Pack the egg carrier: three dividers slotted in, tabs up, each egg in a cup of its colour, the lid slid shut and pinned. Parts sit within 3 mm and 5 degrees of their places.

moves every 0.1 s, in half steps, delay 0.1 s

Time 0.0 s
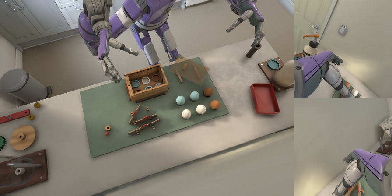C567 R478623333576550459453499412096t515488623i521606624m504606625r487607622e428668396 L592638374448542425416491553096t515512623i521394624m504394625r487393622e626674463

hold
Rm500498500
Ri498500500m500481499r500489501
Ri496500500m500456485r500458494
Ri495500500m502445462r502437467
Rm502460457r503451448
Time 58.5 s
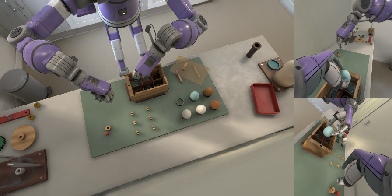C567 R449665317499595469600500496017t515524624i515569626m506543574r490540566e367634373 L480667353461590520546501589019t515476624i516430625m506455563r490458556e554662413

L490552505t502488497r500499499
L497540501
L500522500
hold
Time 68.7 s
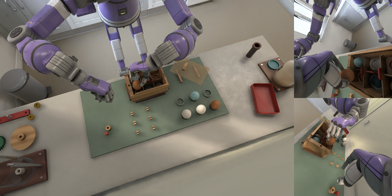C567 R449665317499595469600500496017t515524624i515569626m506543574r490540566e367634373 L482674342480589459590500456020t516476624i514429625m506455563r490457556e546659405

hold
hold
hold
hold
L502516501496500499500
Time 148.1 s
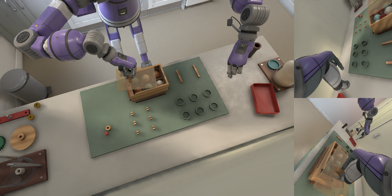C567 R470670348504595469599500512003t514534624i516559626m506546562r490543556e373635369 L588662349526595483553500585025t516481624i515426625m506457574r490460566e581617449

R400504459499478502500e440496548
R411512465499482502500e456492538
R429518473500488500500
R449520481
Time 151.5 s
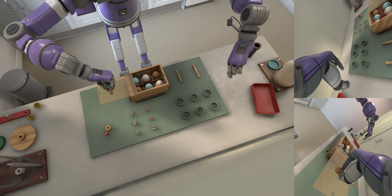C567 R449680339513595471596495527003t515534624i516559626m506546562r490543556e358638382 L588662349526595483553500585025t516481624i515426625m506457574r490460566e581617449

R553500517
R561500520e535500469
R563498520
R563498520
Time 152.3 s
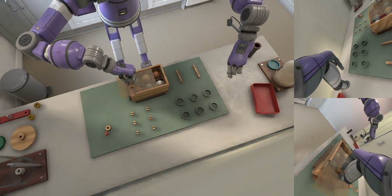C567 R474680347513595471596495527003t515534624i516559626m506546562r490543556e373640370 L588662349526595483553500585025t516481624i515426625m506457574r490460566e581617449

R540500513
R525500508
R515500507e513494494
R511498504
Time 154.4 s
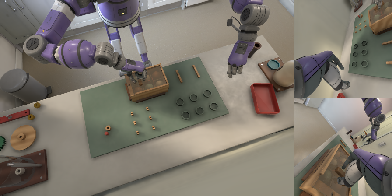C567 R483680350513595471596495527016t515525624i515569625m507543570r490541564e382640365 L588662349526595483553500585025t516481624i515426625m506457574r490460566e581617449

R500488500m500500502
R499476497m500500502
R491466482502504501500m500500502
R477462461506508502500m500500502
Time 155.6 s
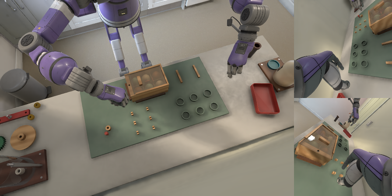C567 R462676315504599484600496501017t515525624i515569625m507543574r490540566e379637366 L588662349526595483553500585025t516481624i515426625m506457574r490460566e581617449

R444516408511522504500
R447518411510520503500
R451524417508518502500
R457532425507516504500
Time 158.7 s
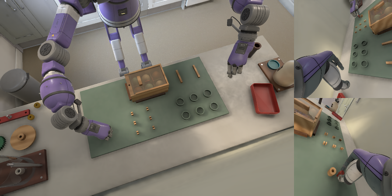C567 R445694288499600495598500479005t515532624i516560626m507543574r490540566e396643361 L588662349526595483553500585025t516481624i515426625m506457574r490460566e581617449

Rt501508498i501492497m500500498r500500499
Rt501515495i502486494m500500497r500500497
R500498500t502516494i503485494m500500497
R500486500t502517495m500500497r500500497e496486499
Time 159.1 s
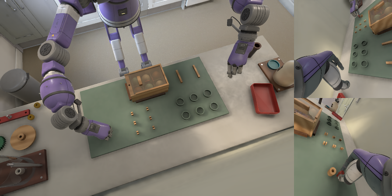C567 R445694288499600495598500479003t515533624i516558625m507543572r490540564e396643361 L588662349526595483553500585025t516481624i515426625m506457574r490460566e581617449

R500466500m500500497r500500497
R500442500m500500497
R501422503m500500497r500500497
R505414516500496500500
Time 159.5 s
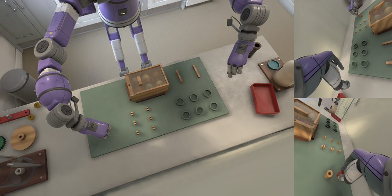C567 R445685288499600495598500479003t515534624i517559625m507543568r490540560e395639360 L588662349526595483553500585025t516481624i515426625m506457574r490460566e581617449

R514418534500490500500t502515495m500500497r500501497
R527446559500484500500
R538472584500478500500m500500497e455492515
R542492598502474501500m500501498r500501499e457500517
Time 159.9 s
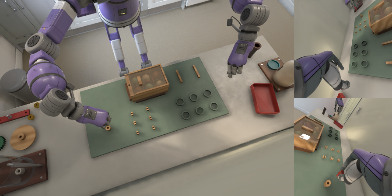C567 R449671297499600494599500487003t515534624i517559625m507544565r490541557e389634361 L588662349526595483553500585025t516481624i515426625m506457574r490460566e581617449

R543496600503474499500e466504514
R545502601503474499500e473508512
R545500601501472498500e483506507
R545500601502472501500e490504505
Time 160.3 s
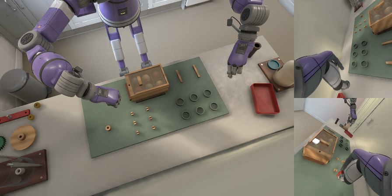C567 R459670319500600494600500506003t515534624i517559625m507544563r490542556e381634365 L588662349526595483553500585025t516481624i515426625m506457574r490460566e581617449

R546498599502474501500
R545500596502474501500
R539504586503476499500
R526514557503486499500
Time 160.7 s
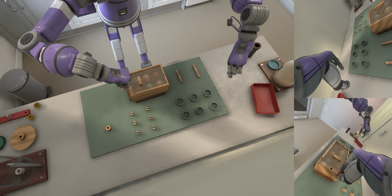C567 R468670340501600494597501526003t515534624i517559625m507544563r490542556e380635365 L588662349526595483553500585025t516481624i515426625m506457574r490460566e581617449

R511520525501494498500
R502516507
R501510503
hold
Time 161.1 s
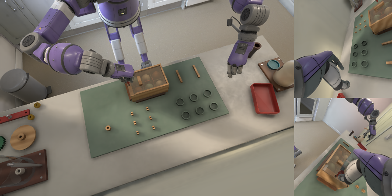C567 R470673345502600495595500530003t515534624i517559625m507544563r490542556e381637365 L588662349526595483553500585025t516481624i515426625m506457574r490460566e581617449

hold
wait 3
R500504500
R502510501498500499500t503516495m500501499r500501499
R500512500
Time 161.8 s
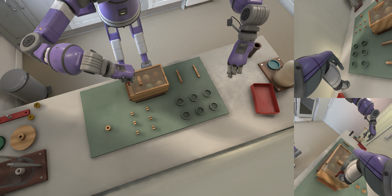C567 R471674345502600495595500530003t515534624i517559625m507544563r490542556e381637365 L588662349526595483553500585025t516481624i515426625m506457574r490460566e581617449

R500512500
R500514500
R500514500
R500510500
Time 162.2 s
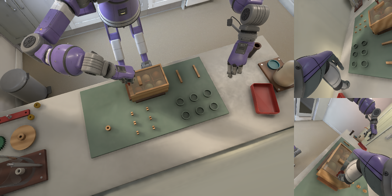C567 R471676345502600494595500530004t516534624i517559625m507545562r490543555e381638365 L588662349526595483553500585025t516481624i515426625m506457574r490460566e581617449

R500508500
R500508500
hold
hold
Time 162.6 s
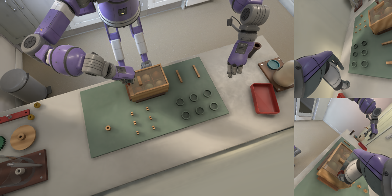C567 R471677345502600494595500530003t516534624i517559625m507545562r490543555e380639366 L588662349526595483553500585025t516481624i515426625m506457574r490460566e581617449

Rt501508498i501492498
R500504500t501500500i500499500
R500502500t500499500i500501500
R500498500t500498500i500501500
R500486500t500498500i500502500e501486498
R500474500502500501500
R500476500508500502500
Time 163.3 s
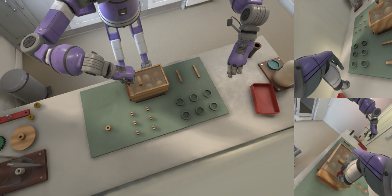C567 R471675345502600494595500530008t516531624i517562625m507545562r490543555e380638365 L588662349526595483553500585025t516481624i515426625m506457574r490460566e581617449

R503486499511500504500t499499500i499501500m500499504r500498504
Rt499499500i499502500m500499506r500499505
Rr500499505
Rm500498505r500499506
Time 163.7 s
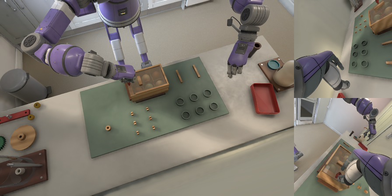C567 R471673345500600500595500530009t516530624i516563625m507544567r490542559e383636364 L588662349526595483553500585025t516481624i515426625m506457574r490460566e581617449

Rt500505500i500495500m499499507r500499506
Ri500495500r500499504
Ri500495500
Rt499504500i500495500
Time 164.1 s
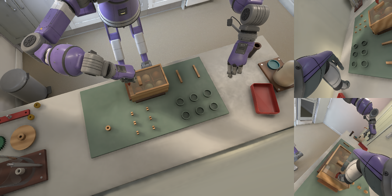C567 R471673345500600500595500530003t516534624i516560626m506543574r490540566e383636364 L588662349526595483553500585025t516481624i515426625m506457574r490460566e581617449

Rt499504500i500495500
Rt500504500i501494500
Rt500505500i501494500
Rt500505500
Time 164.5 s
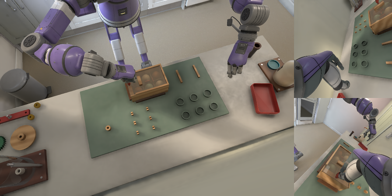C567 R471673345500600500595500530000t515538624i516554626m506543574r490540566e383636364 L588662349526595483553500585025t516481624i515426625m506457574r490460566e581617449

R500504500t500503500
R498514499t501509497i501491497m500500499r500500499
R498520499t501505498i501495498m500500497r500500497
R498520499t501508497i501492497
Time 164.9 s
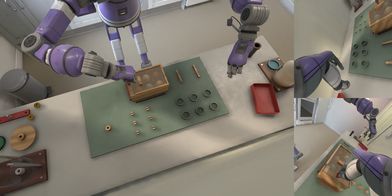C567 R471674345501600500595500530000t515540625i517551625m506543574r490540565e382637364 L588662349526595483553500585025t516481624i515426625m506457574r490460566e581617449

R498524499t501511497i501491497m500500497r500501498
R498528499t501514496i501491497r500501499
R498530499t504533485i506471484m500500497r500501498
R498530499t504527488i505476487m500500497r500500497
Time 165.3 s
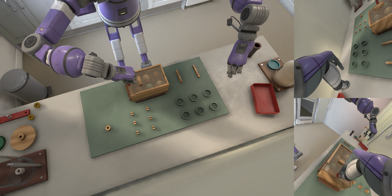C567 R471676345501600499595499530000t514540625i517549625m506543570r490541562e382638365 L588662349526595483553500585025t516481624i515426625m506457574r490460566e581617449

R498528499t503521492i504481491m500500497r500500497
Rt503515495i503486494m500501498
R496518499t502509497i501491497m500501500r500501500
R498506499m500500502r500500502
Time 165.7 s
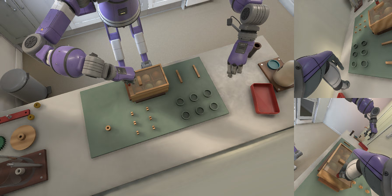C567 R471677345501600499595499530000t513541625i517550625m506544567r490541559e382638365 L588662349526595483553500585025t516481624i515426625m506457574r490460566e581617449

R500494500
R500482500i501493498m500500502r500499502
R490470497496502501500t502506498i501496498
R474466489486508498500t501494500i499509501m500500503r500499502
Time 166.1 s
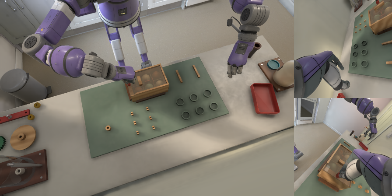C567 R470674345500600499595500530000t514540624i517550625m506544569r490541562e382638365 L588662349526595483553500585025t516481624i515426625m506457574r490460566e581617449

R461470485478512495500t501482500i498521501m500500504r500499504e450478524
R451478482475514494500t501478500i498524500m500500504e439482533
R449484481475514494500i499520500e440488537
R453486483477514495500i500510499
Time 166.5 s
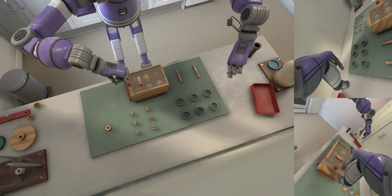C567 R462669341503599483598501521020t515522625i515570626m506544574r490540565e373634369 L588662349526595483553500585025t516481624i515426625m506457574r490460566e581617449

R463488486480512496500i500504499
R473494491486508498500
R487498496492504498500
R495500496
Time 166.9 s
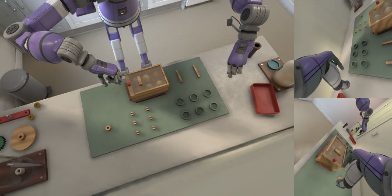C567 R455666338504595470599500513029t515517625i515576625m506544574r490540566e364633376 L588662349526595483553500585025t516481624i515426625m506457574r490460566e581617449

R499500497
hold
hold
hold
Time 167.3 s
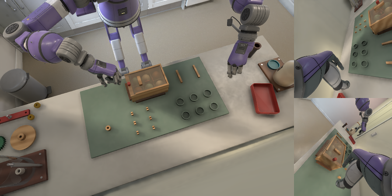C567 R454666338504595470599500513029t515516625i515577625m506544574r490540566e363633376 L588662349526595483553500585025t516481624i515426625m506457574r490460566e581617449

hold
hold
hold
hold
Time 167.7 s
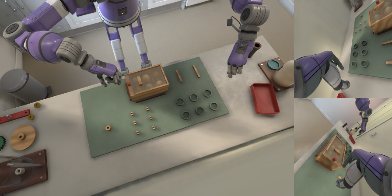C567 R454666338504595470599500513029t515516625i515577625m506544574r490540566e363633376 L588662349526595483553500585025t516481624i515426625m506457574r490460566e581617449

hold
hold
hold
hold
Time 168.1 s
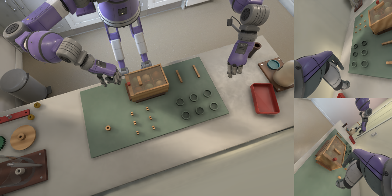C567 R454666338504595470599500513029t515516625i515577625m506544574r490540566e363633376 L588662349526595483553500585025t516481624i515426625m506457574r490460566e581617449

done
